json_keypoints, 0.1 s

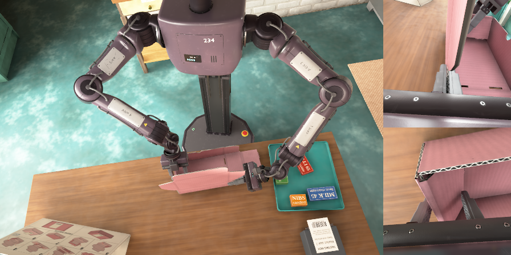R 482 -85 41, 40 14 -90, -23 97 5, 50. L 487 139 53, 22 -89 -41, -97 -26 4, 2. Base. Camera 836 173 1207, -45 -18 -88, -15 98 -12
{"right": {"points": [433.4, -102.1, 149.1, 490.1, -118.8, 39.0, 473.7, -50.9, 42.5]}, "left": {"points": [460.2, 245.4, 101.7, 475.9, 136.0, 53.4, 497.6, 141.8, 52.6]}, "base": [0.0, 0.0, 0.000]}

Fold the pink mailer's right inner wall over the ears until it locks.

{"right": {"points": [436.2, -102.6, 135.6, 495.6, -122.3, 27.4, 478.3, -54.6, 28.1]}, "left": {"points": [460.3, 245.5, 102.0, 476.3, 136.5, 53.4, 495.9, 141.5, 52.8]}, "base": [0.0, -0.1, 0.000]}
